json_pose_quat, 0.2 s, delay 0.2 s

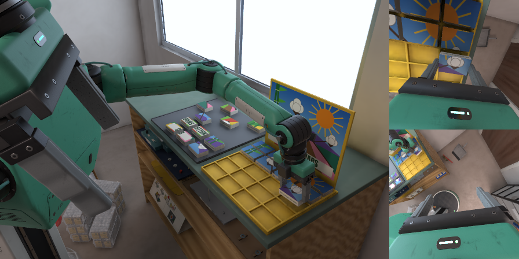R 408 -299 520, 35 19 -92, 30 -95 -8, 110. L 702 178 61, 14 2 -99, 64 -77 7, 74. Base. Camera 537 -505 673, -15 84 -51, 99 15 -5
{"right": {"position": [0.408, -0.299, 0.520], "rotation": [0.071, -0.969, -0.143, -0.189], "gripper": 0.110}, "left": {"position": [0.702, 0.178, 0.061], "rotation": [0.014, 0.938, 0.340, 0.070], "gripper": 0.074}, "base": [0.000, 0.000, 0.000]}

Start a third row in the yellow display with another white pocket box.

{"left": {"position": [0.701, 0.180, 0.043], "gripper": 0.072}}
